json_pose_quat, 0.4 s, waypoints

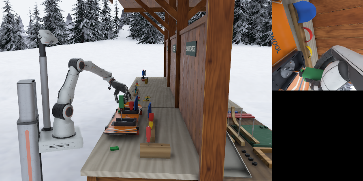R 539 191 237, -21 -69 -69, 96 -27 -3, 36, tips 22 37 176, 30 94 178, 6 94 178, -18 93 173, -39 92 155. Base. Camera 46 -1780 677, 30 94 -17, 95 -30 0
{"arm": {"position": [0.539, 0.191, 0.237], "rotation": [0.227, 0.729, 0.561, -0.320], "gripper": 0.036, "thumb": [0.022, 0.037, 0.176], "index": [0.030, 0.094, 0.178], "middle": [0.006, 0.094, 0.178], "ring": [-0.018, 0.093, 0.173], "little": [-0.039, 0.092, 0.155]}, "base": [0.000, 0.000, 0.000]}

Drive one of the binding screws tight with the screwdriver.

{"arm": {"position": [0.540, 0.187, 0.233], "gripper": 0.021, "thumb": [0.019, 0.067, 0.167], "index": [0.029, 0.078, 0.173], "middle": [0.006, 0.085, 0.175], "ring": [-0.017, 0.087, 0.171], "little": [-0.039, 0.091, 0.155]}}
